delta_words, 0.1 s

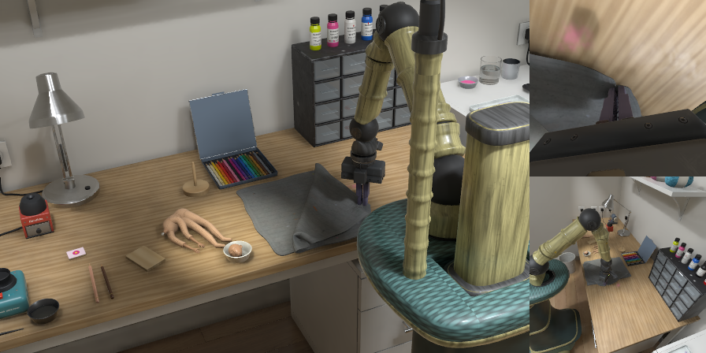R 214 1035 1632, 0 100 0, 94 0 -35, 4. Camera 1050, -3 50 87, 100 6 0

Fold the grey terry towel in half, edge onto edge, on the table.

R left 2 up 10 tipaway 0 open 2
